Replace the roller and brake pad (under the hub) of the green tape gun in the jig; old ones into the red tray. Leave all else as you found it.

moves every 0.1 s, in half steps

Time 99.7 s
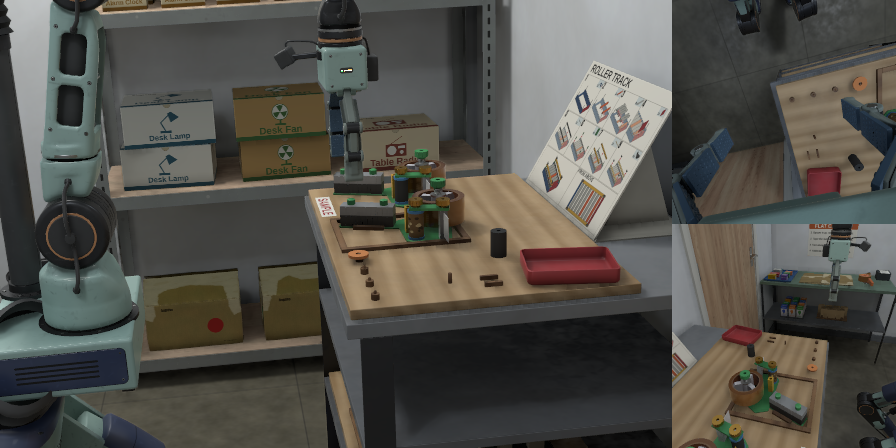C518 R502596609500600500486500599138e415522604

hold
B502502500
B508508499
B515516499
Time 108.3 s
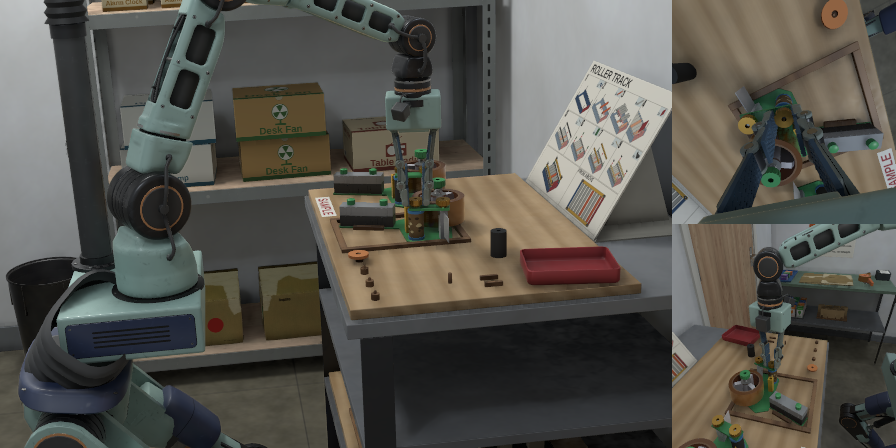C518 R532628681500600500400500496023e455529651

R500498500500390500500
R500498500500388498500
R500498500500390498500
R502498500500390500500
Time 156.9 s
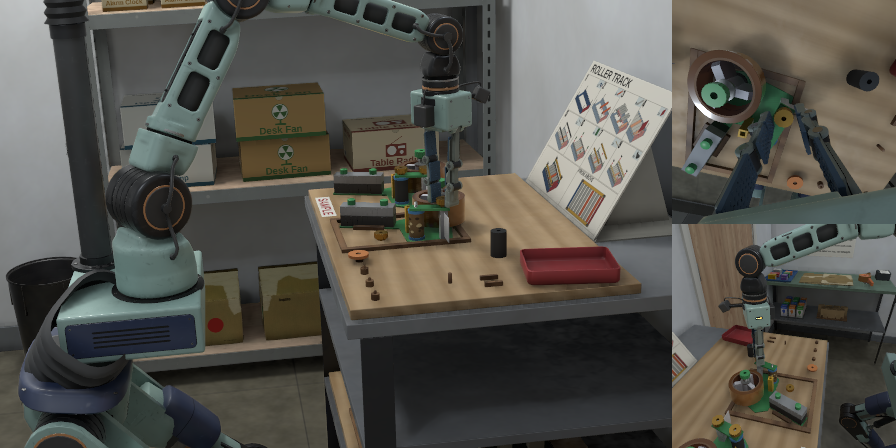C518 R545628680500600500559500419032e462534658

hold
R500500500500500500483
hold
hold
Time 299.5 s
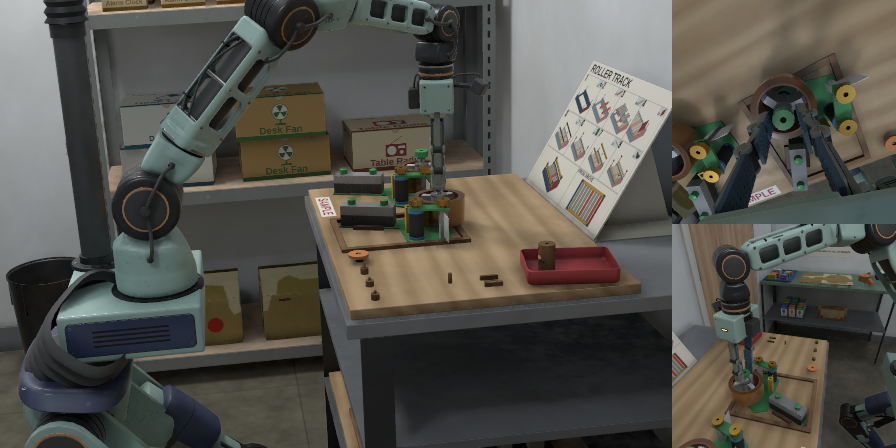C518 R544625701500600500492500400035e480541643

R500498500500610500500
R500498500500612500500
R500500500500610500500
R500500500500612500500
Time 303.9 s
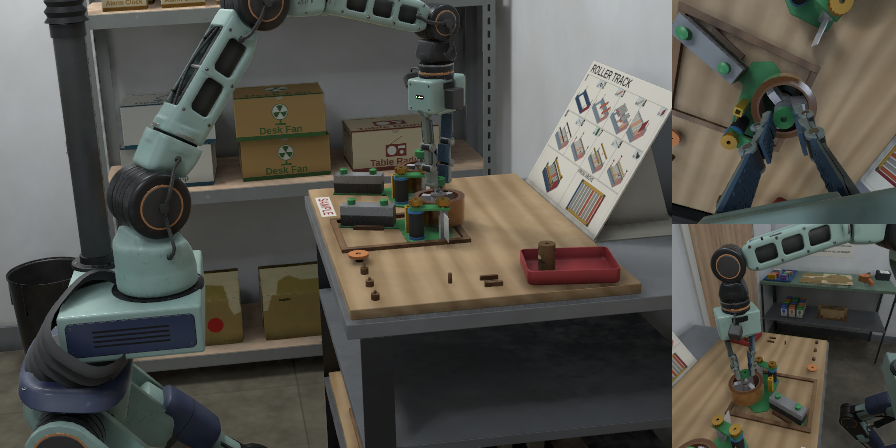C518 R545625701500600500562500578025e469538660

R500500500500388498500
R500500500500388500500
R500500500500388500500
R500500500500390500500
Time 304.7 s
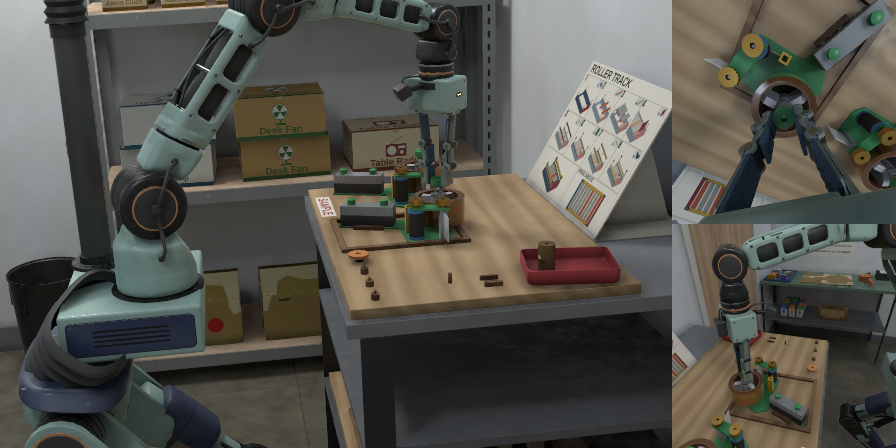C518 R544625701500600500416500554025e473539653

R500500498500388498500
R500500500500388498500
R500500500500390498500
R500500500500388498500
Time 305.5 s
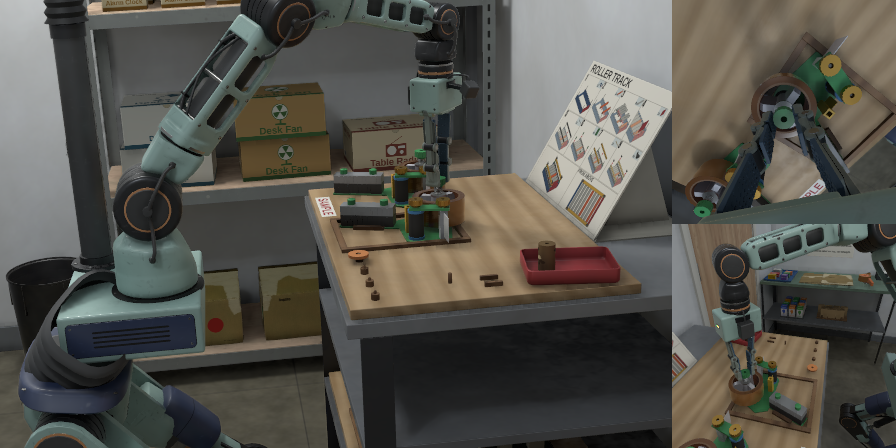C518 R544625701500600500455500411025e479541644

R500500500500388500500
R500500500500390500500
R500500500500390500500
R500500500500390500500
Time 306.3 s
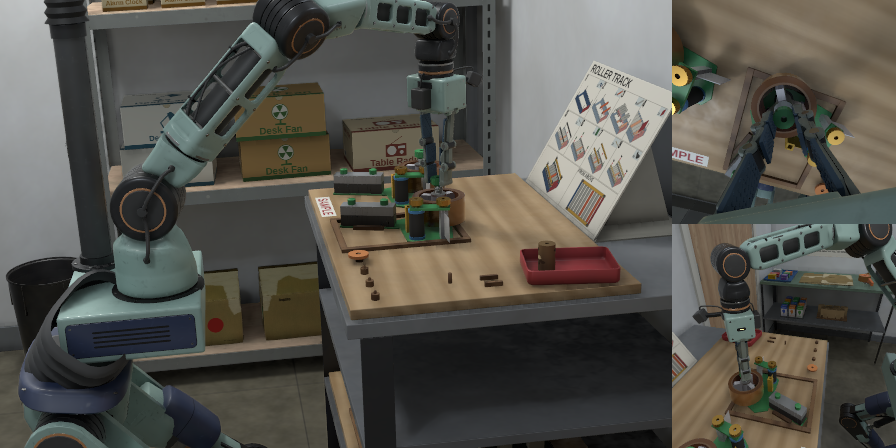C518 R544625701500600500566500425025e484544638

hold
R500500500
R500504500500500500510
R500504500500500500509
hold
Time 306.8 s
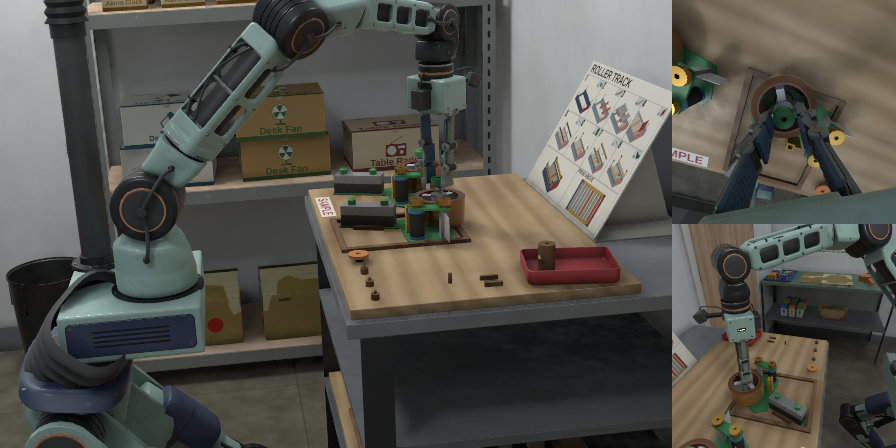C518 R544625701500600500566500425035e484544638

hold
R500500500500508500500
R500500500500546500500
R500500500500588500500
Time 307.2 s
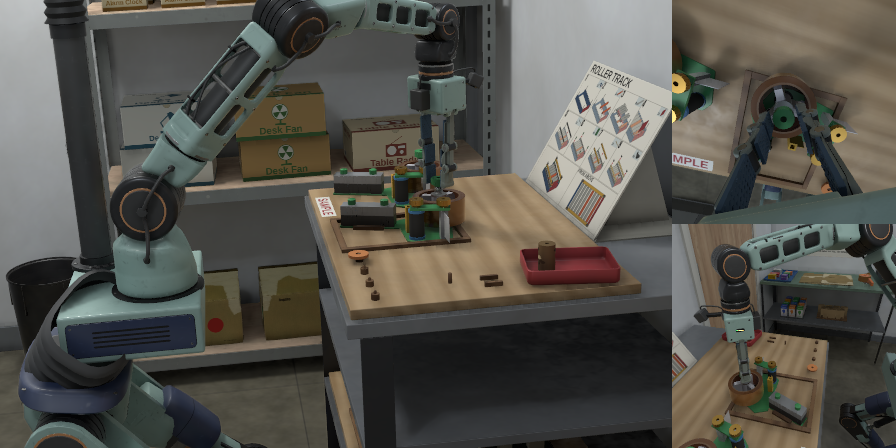C518 R544625701500600500561500421035e483544639

R500500500500608500500
R498498500500610500500
R498500500500614500500
R500500500500614500500
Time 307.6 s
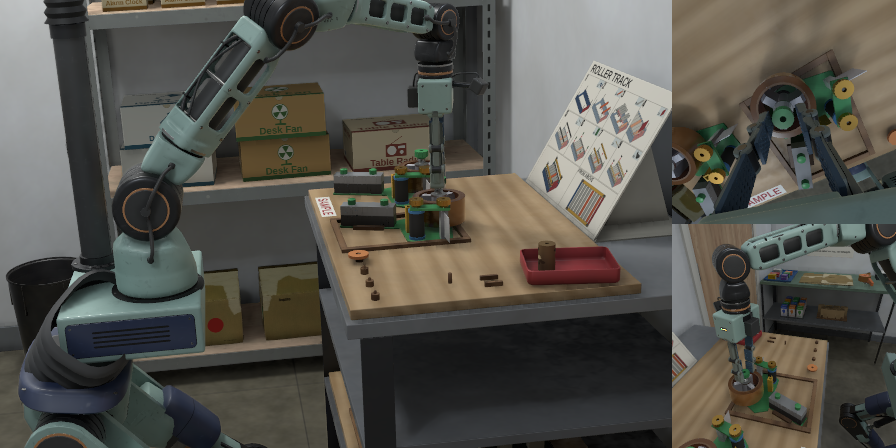C518 R544625701500600500476500403035e479541643

R500500500500612500500
R500498500500612500500
R500498500500610500500
R500500500502610500500
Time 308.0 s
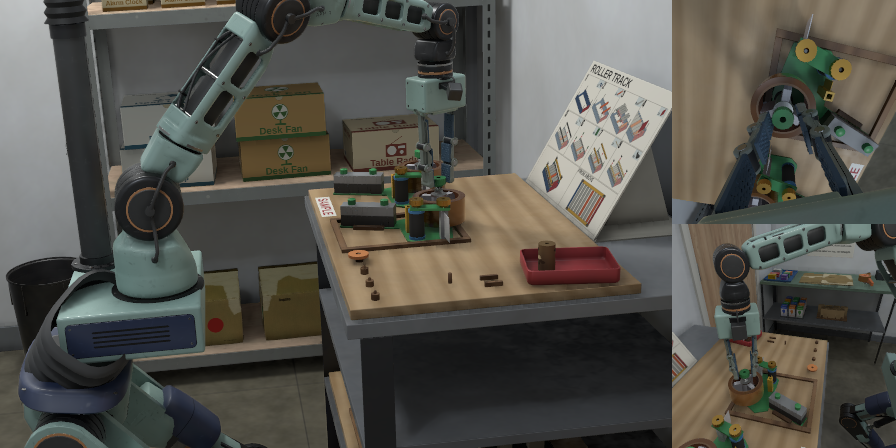C518 R544625701500600500412500452035e476540648

R500500500502612500500
R500500500500612500500
R500500500500612502500
R500500500500612502500
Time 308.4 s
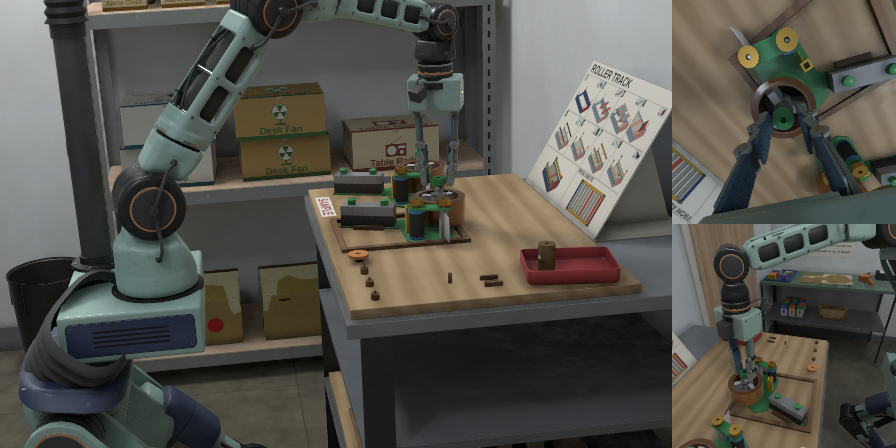C518 R544625701500600500406500533035e474539651

R500500500500612500500
R500500502500612500500
R500500500500612500500
R500500500500612500500
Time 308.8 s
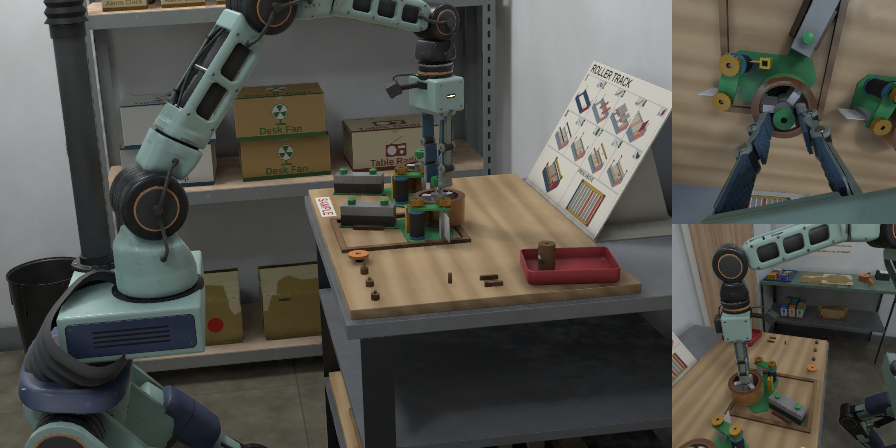C518 R544625701500600500462500592035e471538655

R500500500500612500500
R500500500500610500500
R500500500502610500500
R500500500502612500500
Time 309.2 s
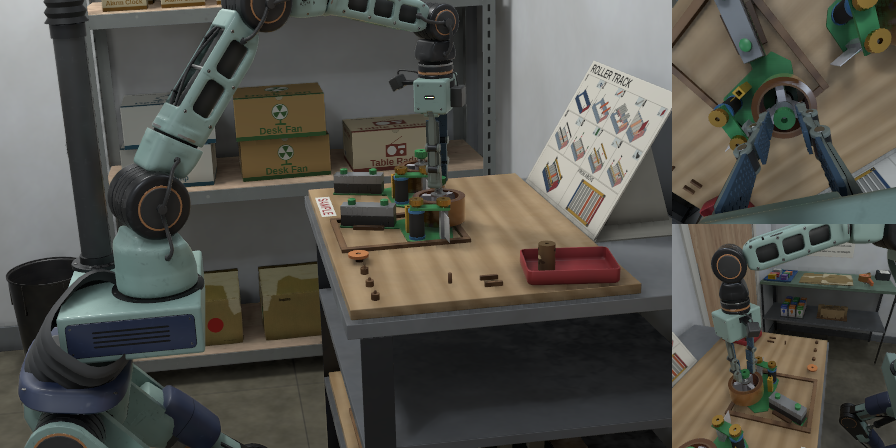C518 R544625702500600500543500590035e469538659

R500500500500612500500
R500500500500612502500
R500500500500612502500
R500500498500612500500
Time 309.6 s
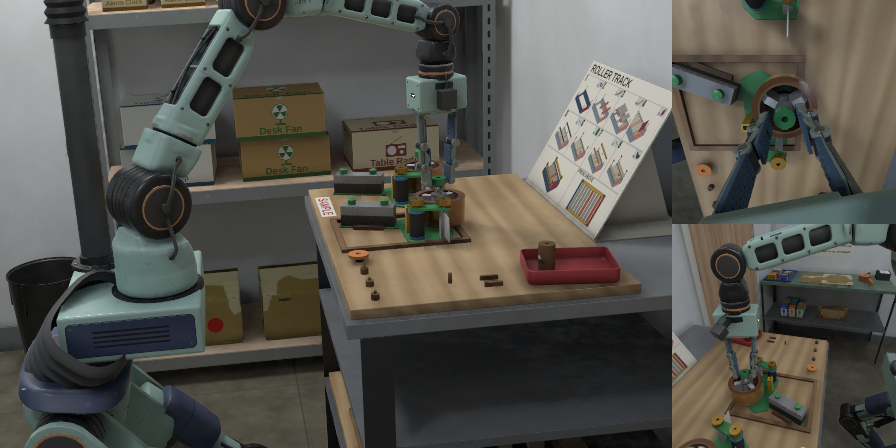C518 R544625701500600500596500528035e467538663

R500500500500610500500
R500500500500610500500
R500500500500612500500
R500500502500604500500
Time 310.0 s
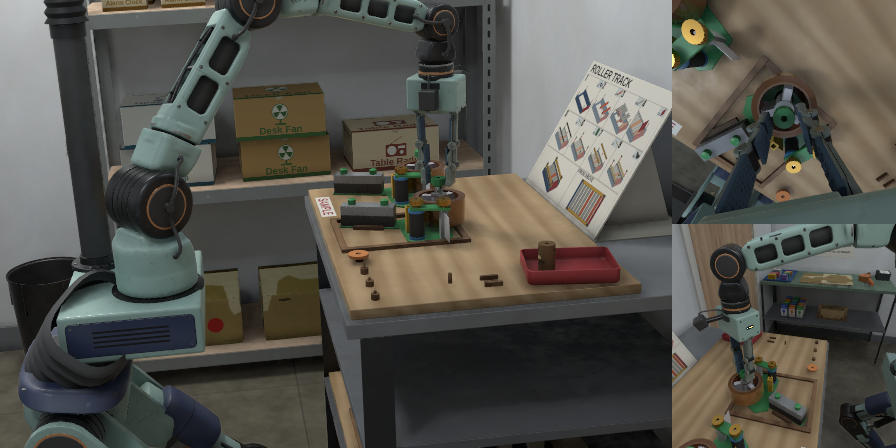C518 R544625701500600500585500448035e465539666

R500500500500564500500
R500500500500522500500
hold
R500500500500500500483
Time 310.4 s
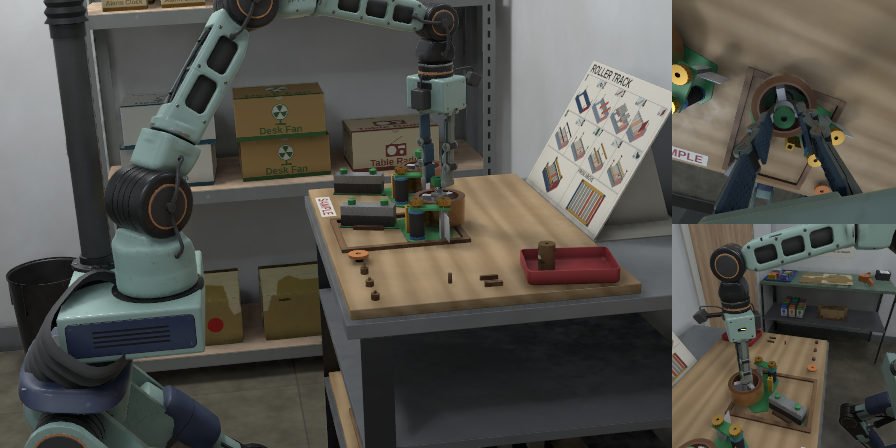C518 R544625701500600500567500426035e464539668

hold
hold
hold
hold
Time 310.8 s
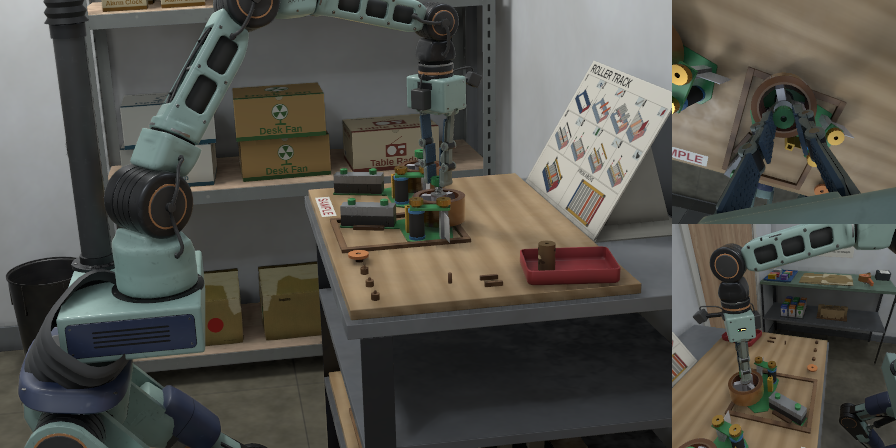C518 R544625701500600500567500426026e464539668

hold
R500500500500492500500
R500500500500454500500
R500500500500412500500
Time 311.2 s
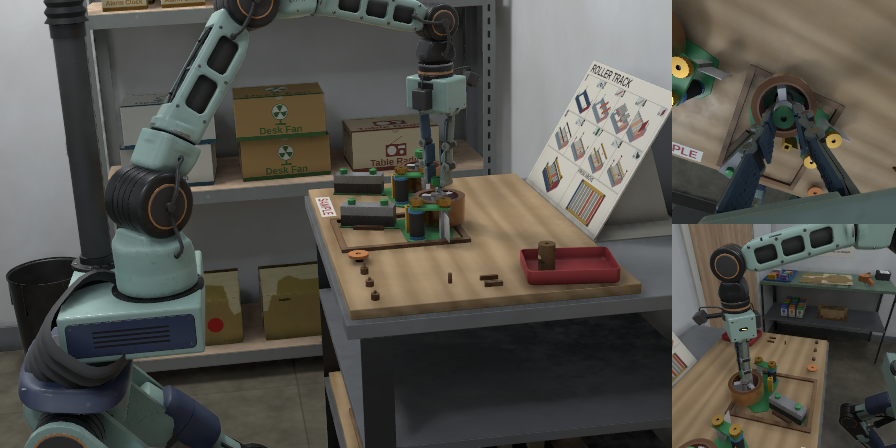C518 R544625701500600500577500436026e465539667

R500500500500392500500
R500500500500390500500
R500500502500388498500
R498500500500390498500
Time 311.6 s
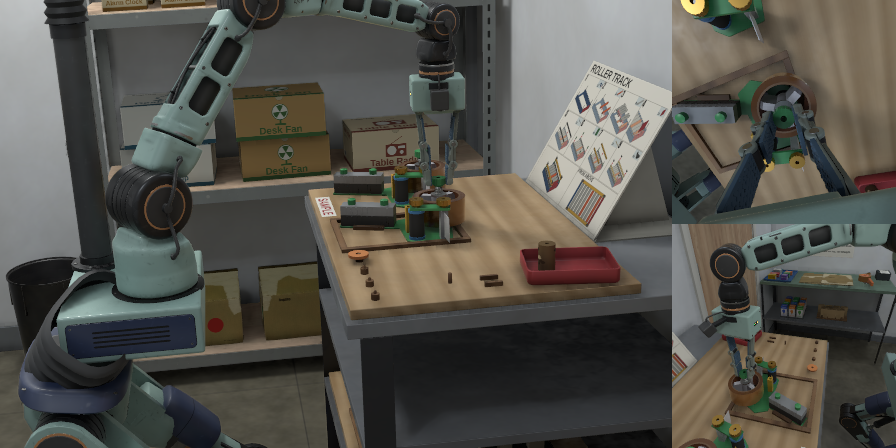C518 R545625701500600500600500502026e467539663

R498500500500388500500
R498500500500386500500
R500500500500388498500
R498500500500388498500
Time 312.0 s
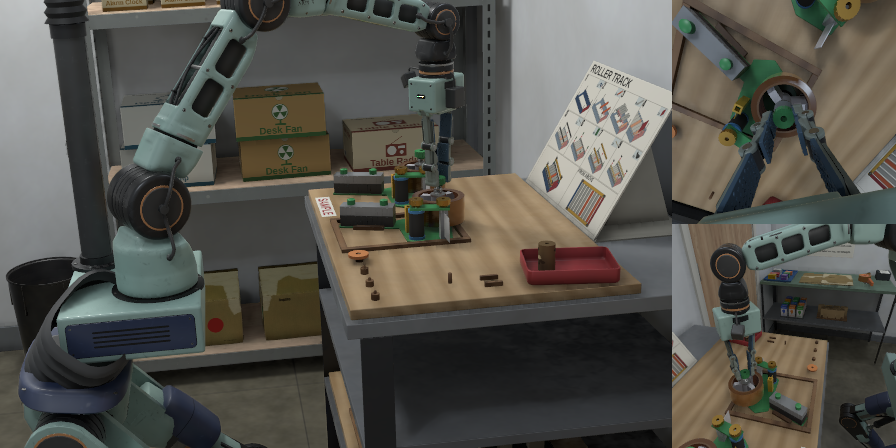C518 R545625702500600500557500582026e469538660

R498500498500390500500
R498500498500390500500
R500500498500388500500
R500500498500388500500
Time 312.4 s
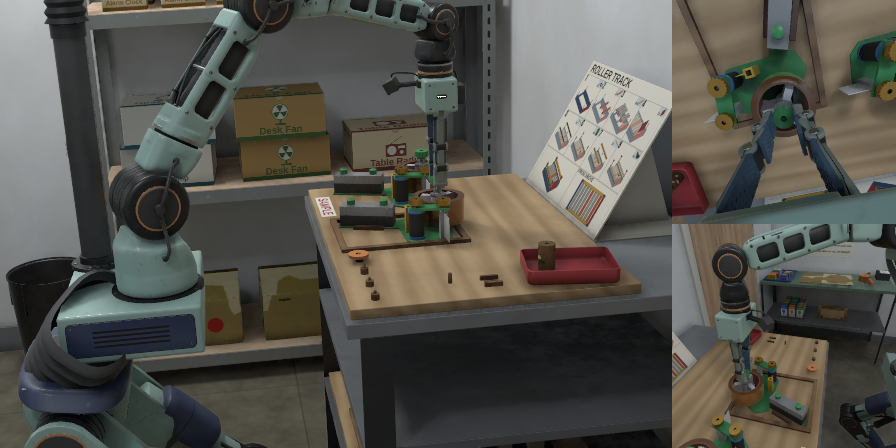C518 R545625702500600500487500599026e471538656

R500500498498390500500
R499500496498388500500
R499500496500390500500
R499500496500390500500
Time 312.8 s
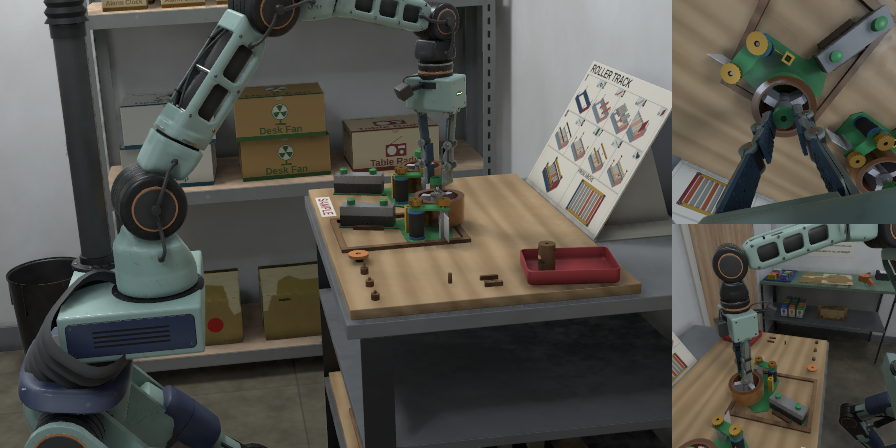C518 R544625702500600500418500557026e473539652

R500500498500388500500
R500500500498388500500
R500500500500390500500
R500500500500386500500e515506476
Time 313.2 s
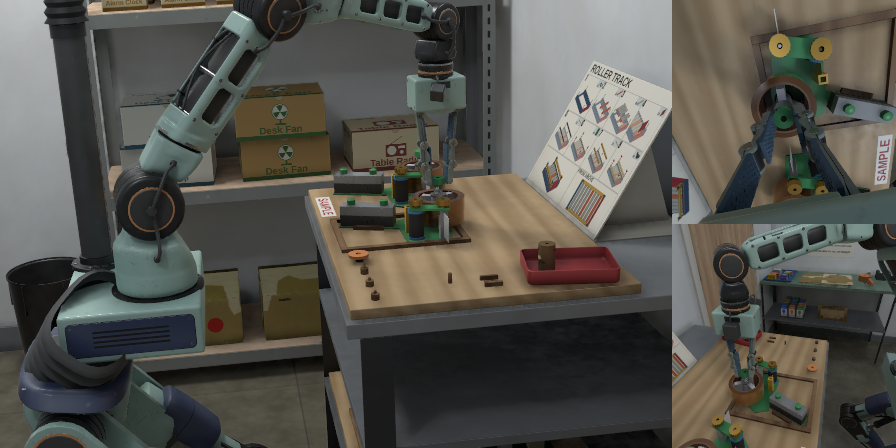C518 R544625701500600500405500468026e476540649

R500500498500388498500
R502500500500388498500
R502500500500388500500
R502500500500388500500
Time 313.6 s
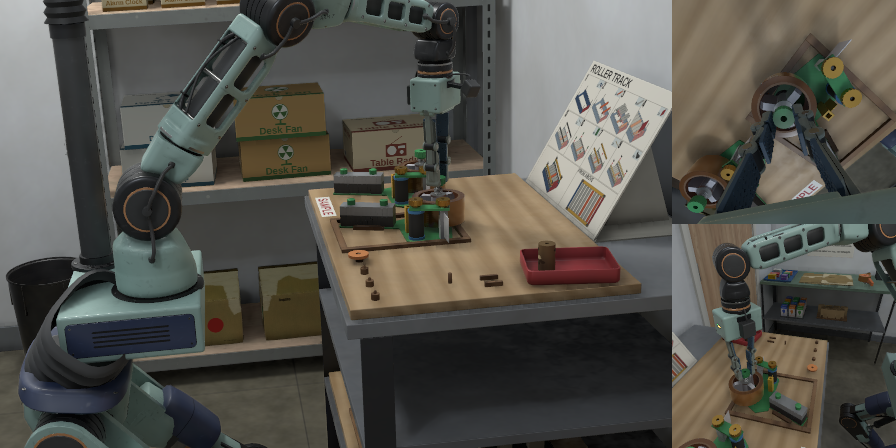C518 R544625701500600500460500408026e479541644

R502500500500388500500
R500500500500388498500
R500500500500388498500
R500500500500394500500
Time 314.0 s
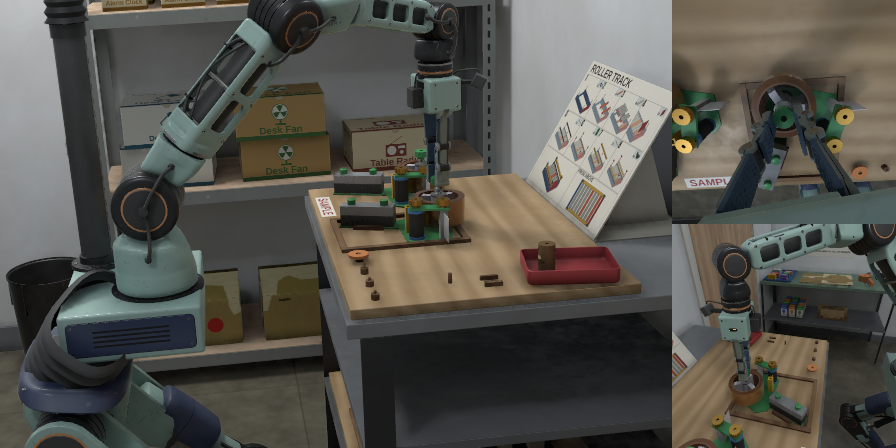C518 R544625701500600500532500405026e482543640

R502498500500434500500
R500494502500478500500
hold
R500498500
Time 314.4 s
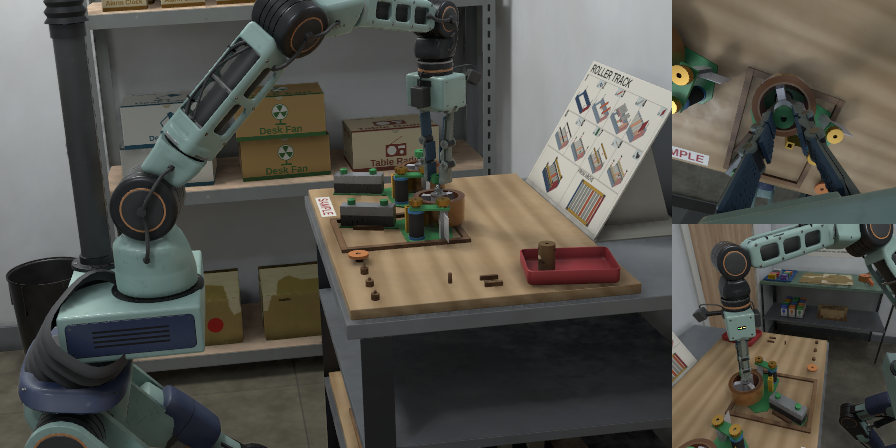C518 R544624701500600500566500425026e483544639

hold
R500500500
R500498500
R500490500e503502496
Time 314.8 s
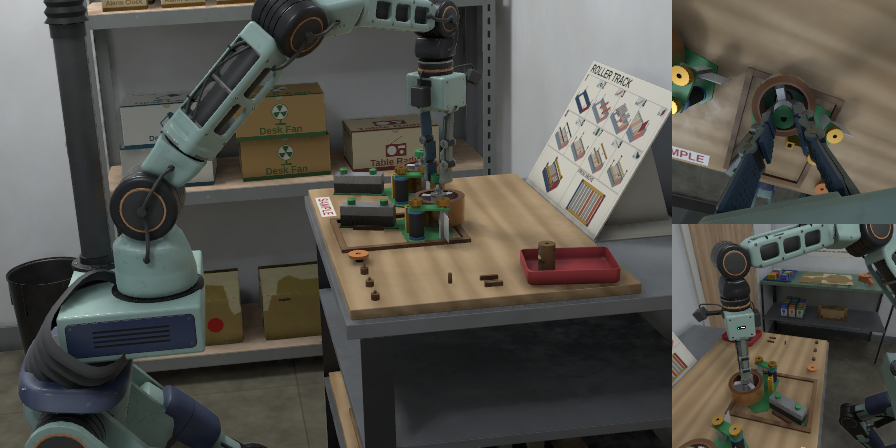C518 R544624701500600500566500425026e483544639

R502480502500504500500e504504498
R521472503500528500500
R541472509500556500500
R562484510500580500500
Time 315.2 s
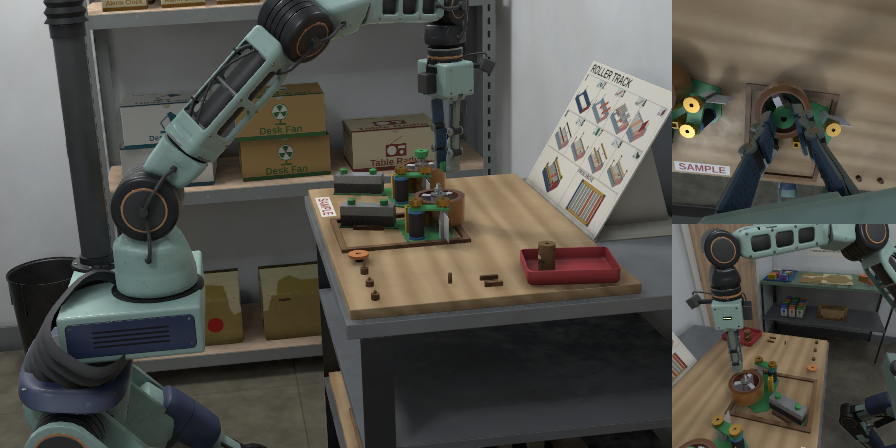C518 R551618702500600500542500409026e485546641

R572500513500594500500
R568534511500590500500
R556564511500574498500
R537584505500546498500
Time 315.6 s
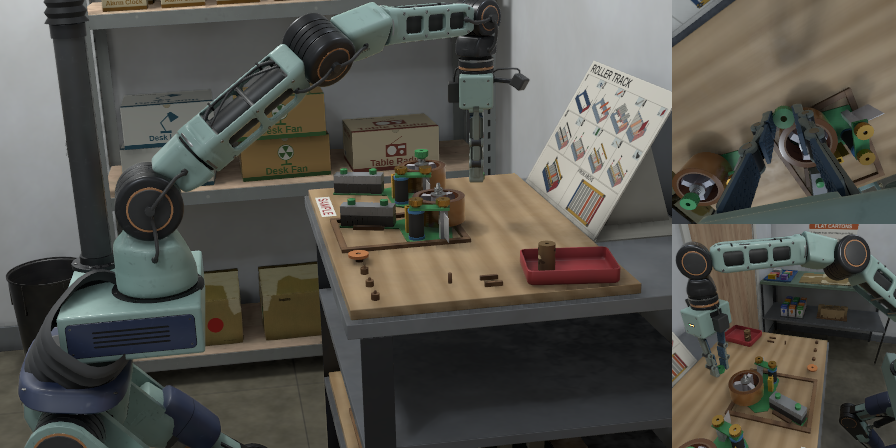C518 R564627705499600500483500401026e493558652

R516592502500522498500
R506582501502508498500
R502564500
R500544498
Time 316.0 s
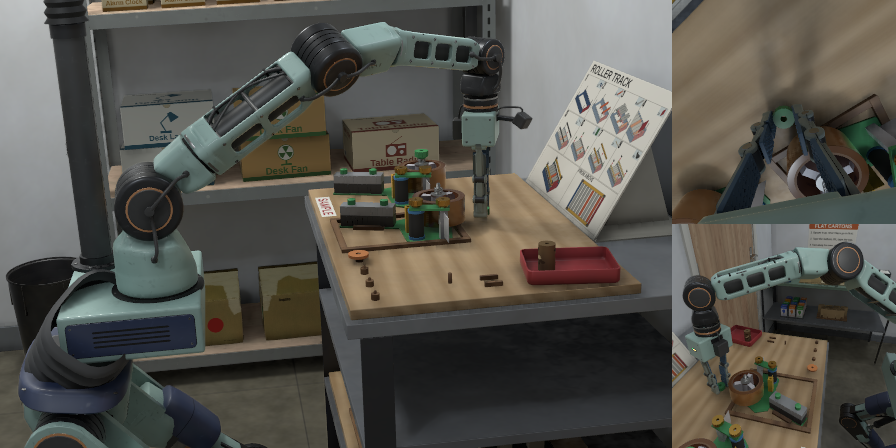C518 R565643705500600500477500403026e496562651

R500524500
R500508500
hold
hold
R500504500500500500510
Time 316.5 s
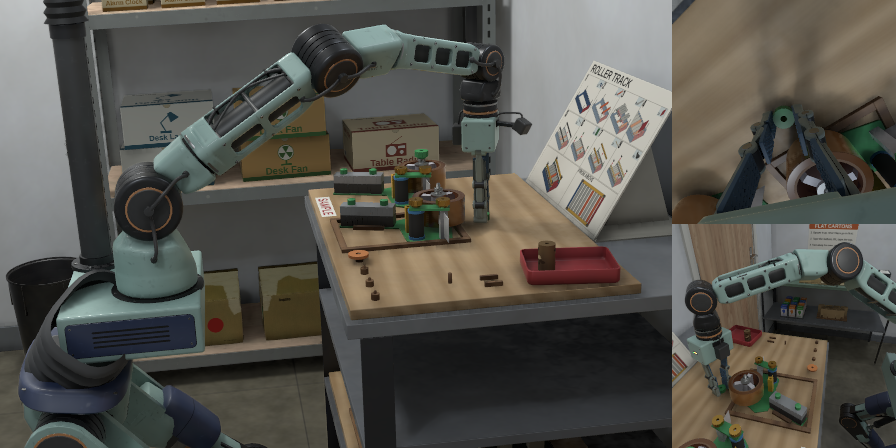C518 R565645705500600500477501403026e496562651

R500504500500500500509
hold
hold
R498490500
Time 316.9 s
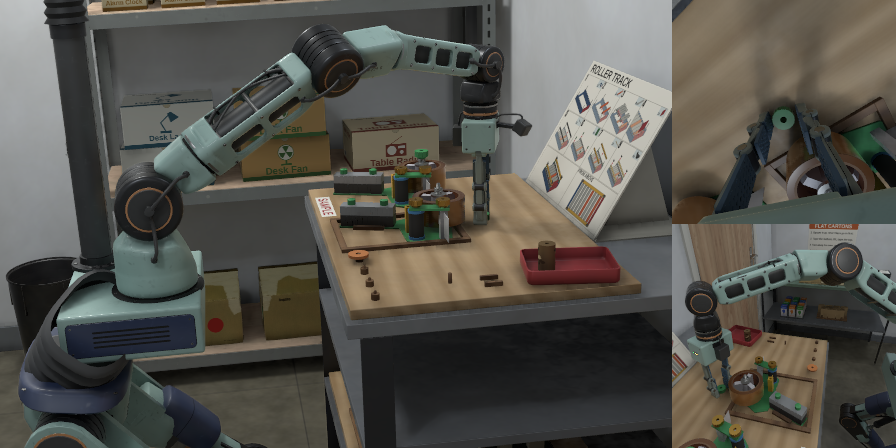C518 R565645705500600500477500403035e497562651

R500472500
R500450500
R500432500
R494420501498504500500
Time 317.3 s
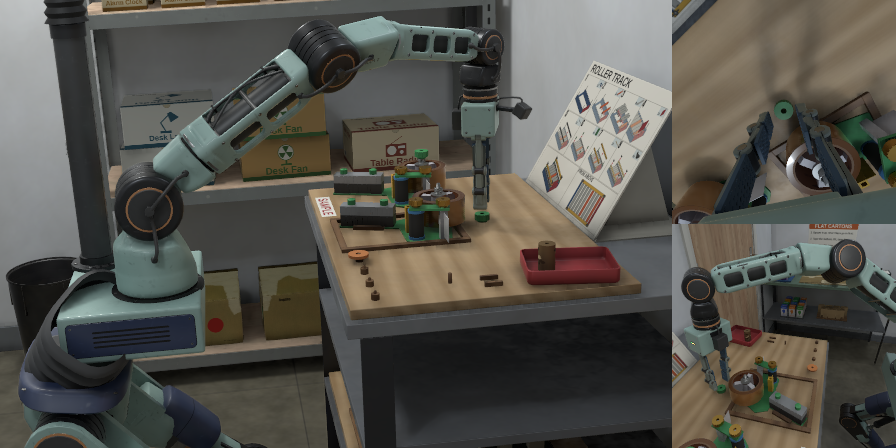C518 R565637705500600500477501403035e495560651

R486414498498512502500
R465424494500532502495
R438450490500560500500
R426480487500572500493
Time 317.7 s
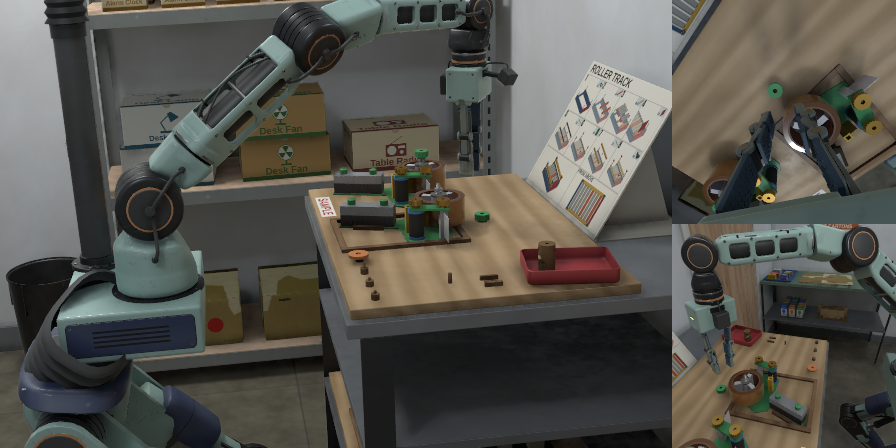C518 R560621704500600500460500408030e488550650

R428504487500568500500
R446516489500556502500
R463512495500538502500
R481508496500520502500
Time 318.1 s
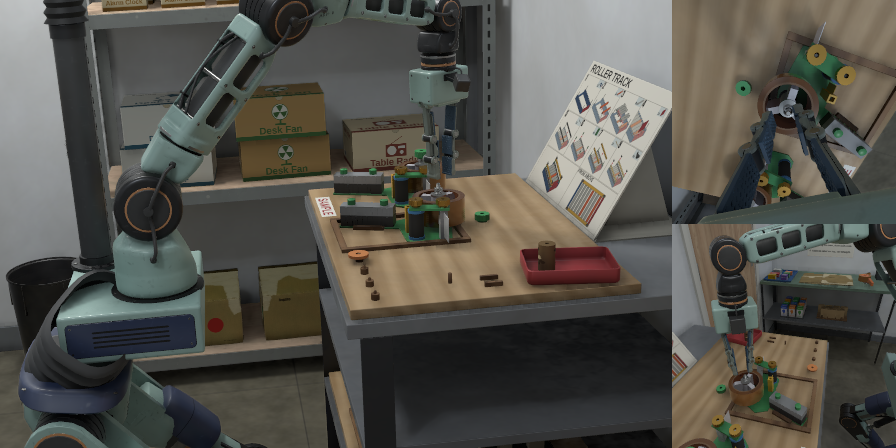C518 R545622702501600500422501438027e477540646

hold
hold
hold
R500518500
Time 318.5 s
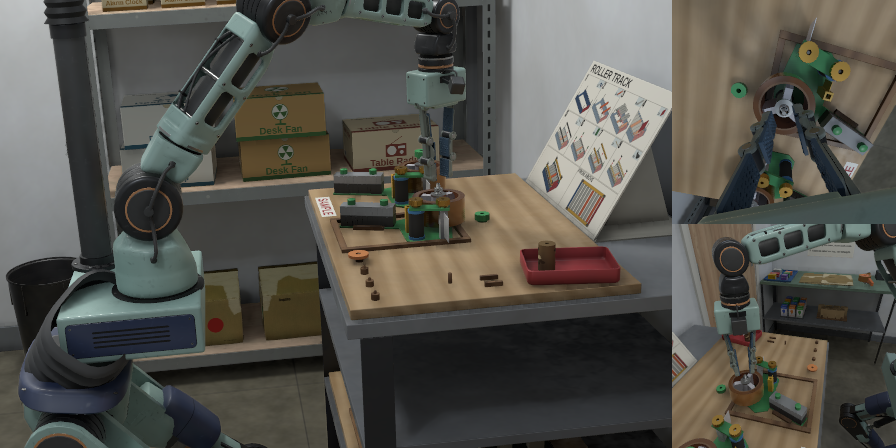C518 R545622701500600500420500440027e477540646

R498534500
R500536500
R500526500
R500514500
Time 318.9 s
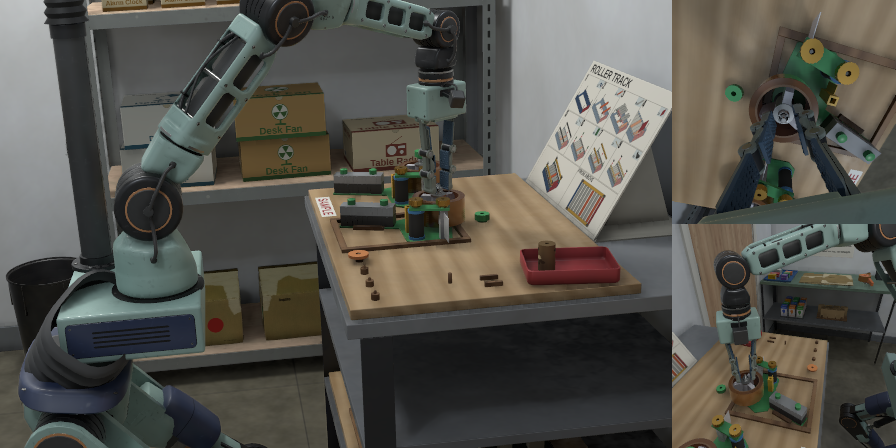C518 R544629701500600500420500440027e478541646

hold
hold
R500500500500500500485
hold
hold
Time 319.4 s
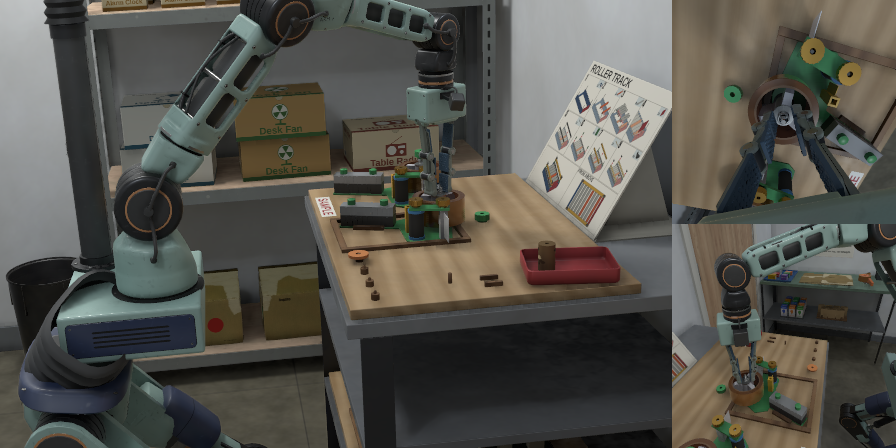C518 R544629701500600500420500440024e478541646

hold
hold
hold
R500490500
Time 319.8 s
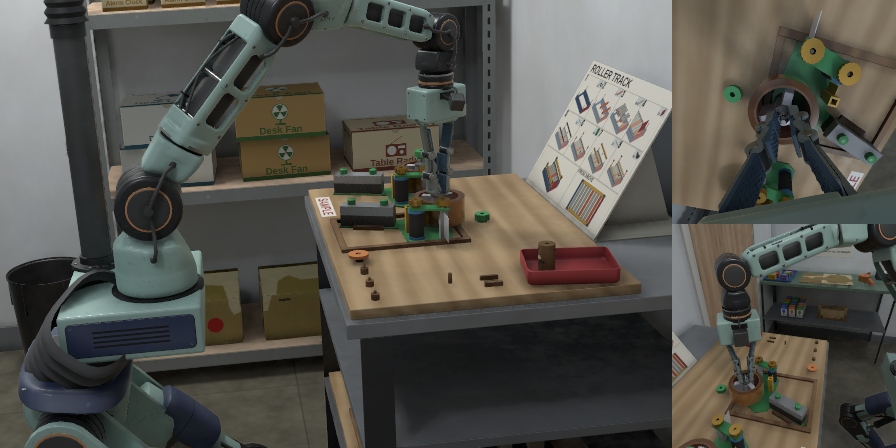C518 R544629701500600500420500440015e478541646

R500478500
R500464500
R496456497
R470460486
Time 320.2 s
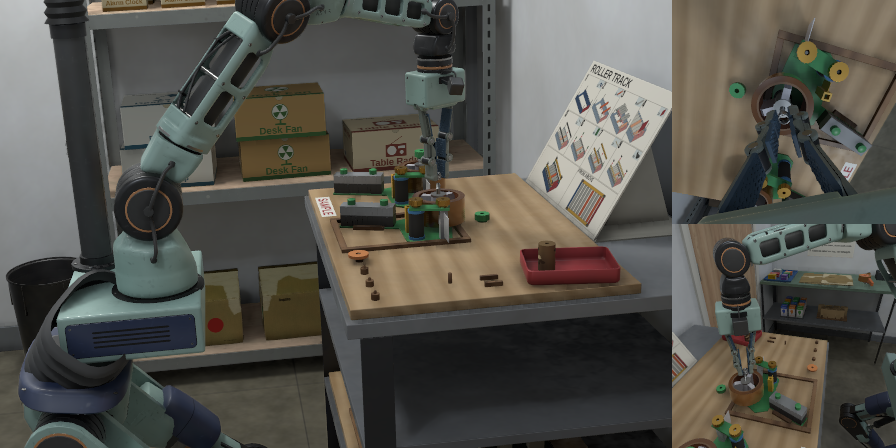C518 R544622701500600500420500440015e476540646

R442468471
R418480460
R408498455
R412524457
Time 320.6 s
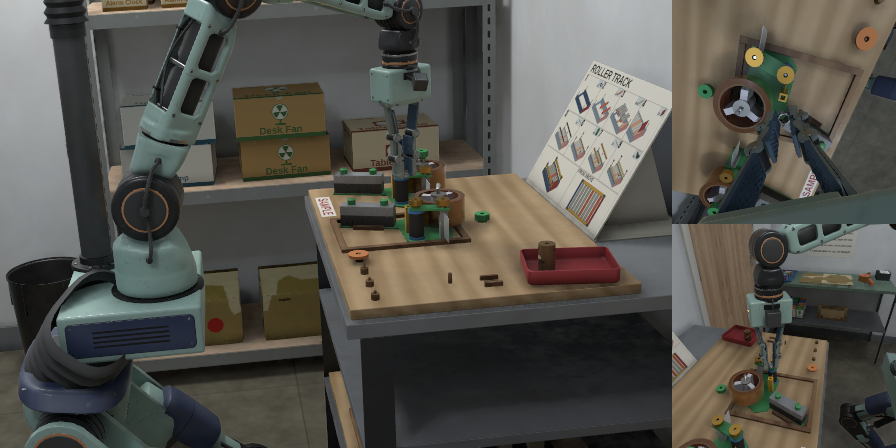C518 R526619692501600501420501440015e460529639

R422550462
R446578475
R470594486
R489590495
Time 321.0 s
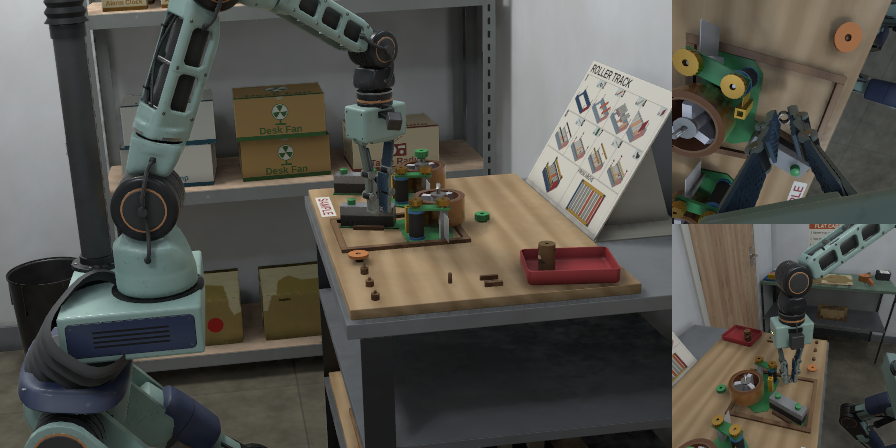C518 R516636687500600500420500440015e453526638

R498576498
R500548500
R500526500
R500510500
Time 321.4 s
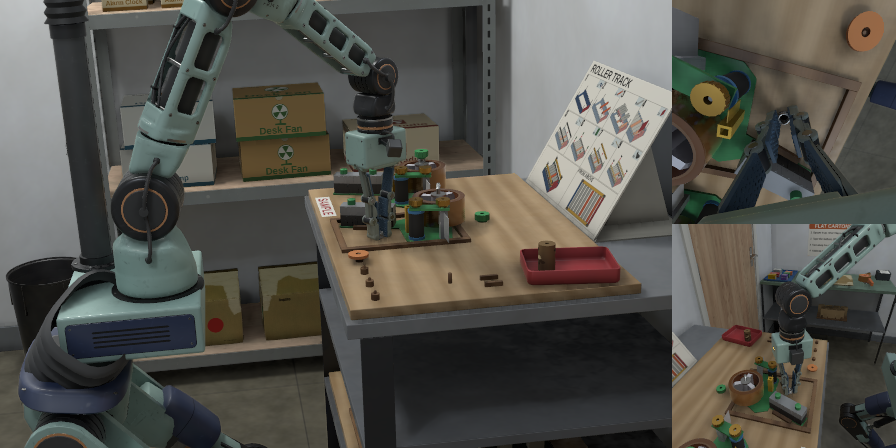C518 R516645687500600500420500440015e459528638

hold
hold
R500504500500500500508
hold
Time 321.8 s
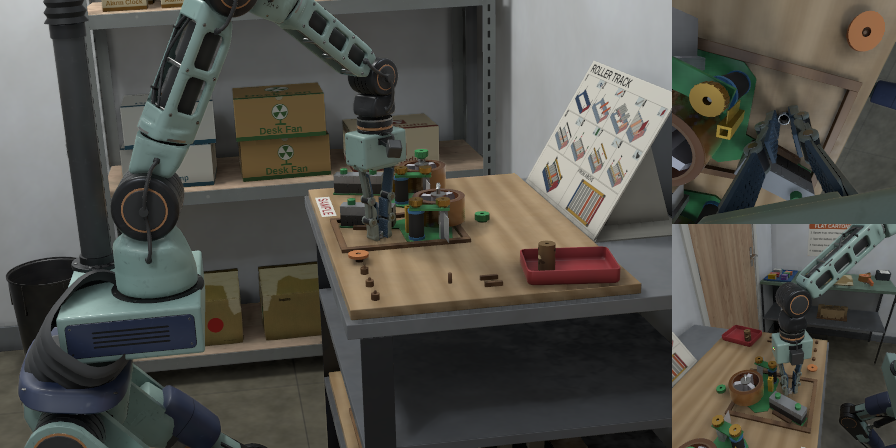C518 R516645687500600500420500440020e459528638

hold
hold
R500494500
R500478500
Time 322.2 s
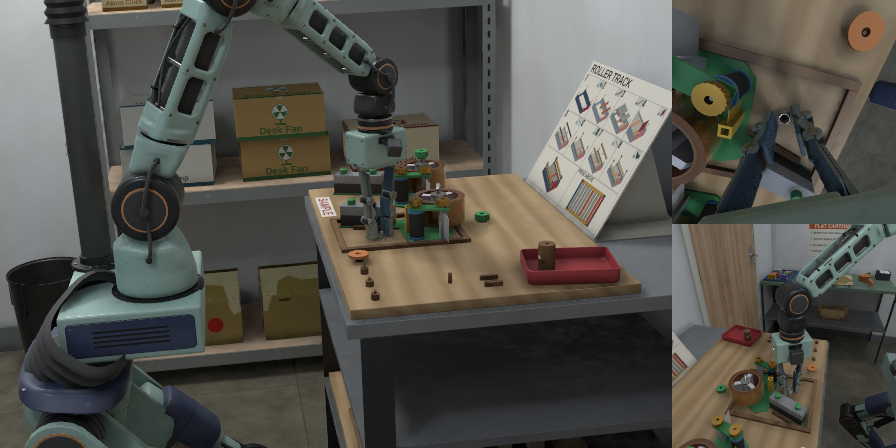C518 R516644687500600500420500440023e459528638

R500452500
R500424500
R509406505500500500503
R524402513
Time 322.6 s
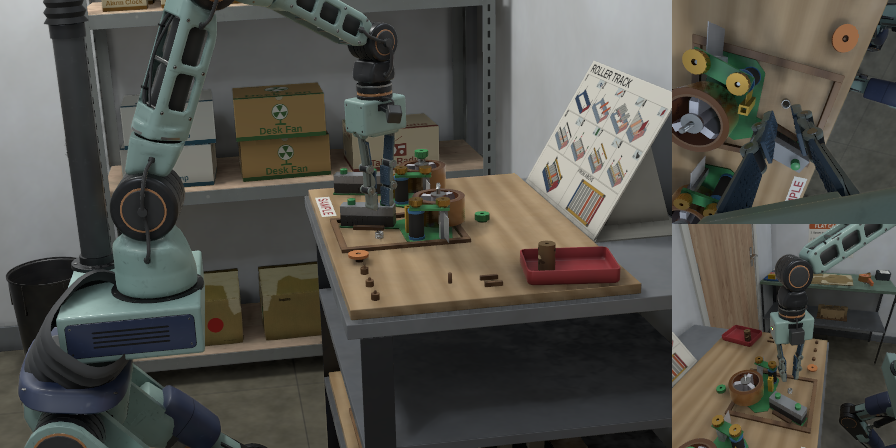C518 R516630687500600500420500440023e452526637

R552418526500500500509
R577456536
R596490544498500502506
R597514546
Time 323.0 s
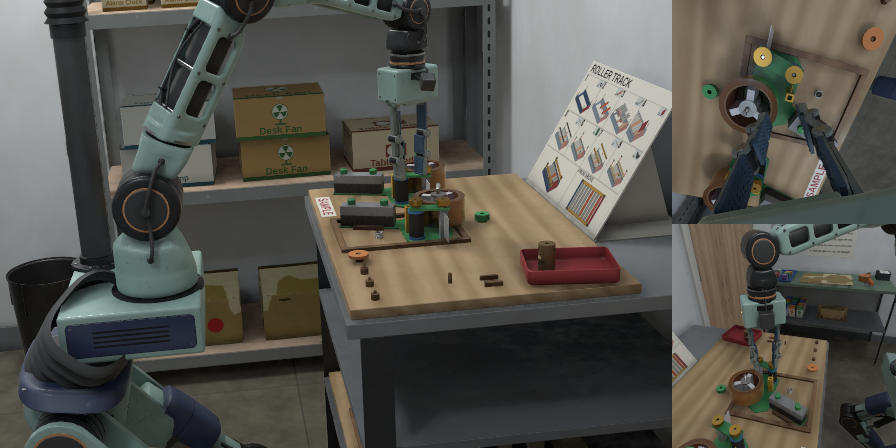C518 R534619696499600500420499440038e464531640

R582520542
R554516527502500498500
R532508516
Re514510498
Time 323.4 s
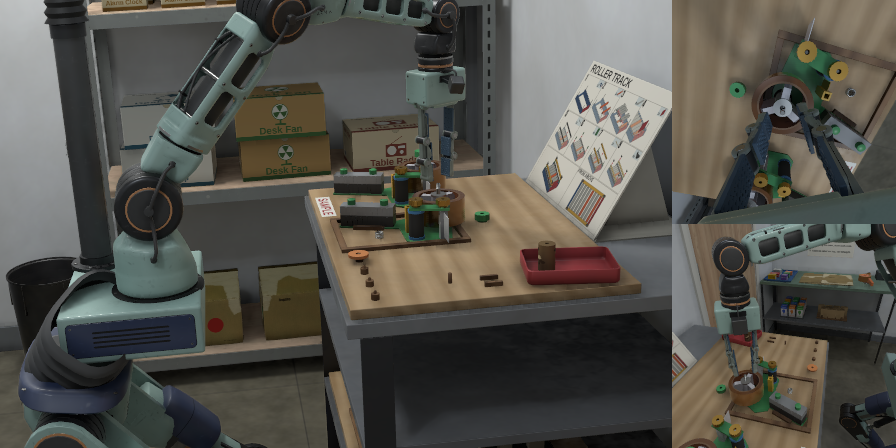C518 R544622701499600500420499440038e477540646

R502502502
hold
R500500500
R500504500
R500514500
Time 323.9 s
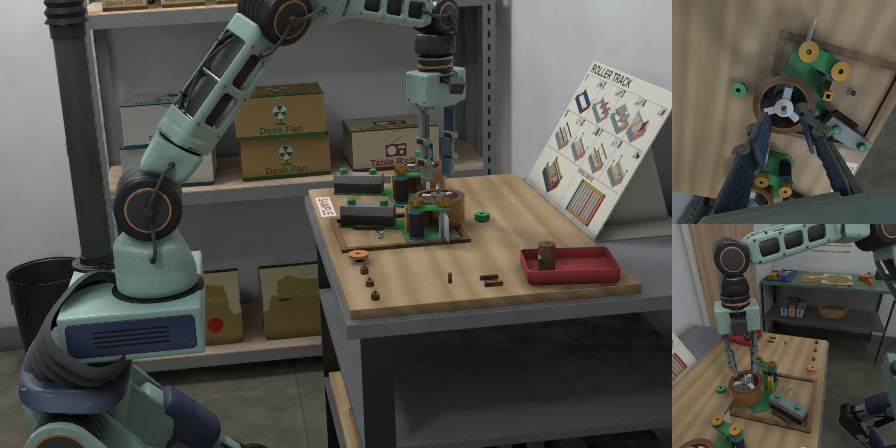C518 R544622701500600500420500440038e477540645

R500528500
R500538500
R500536500
R500524500
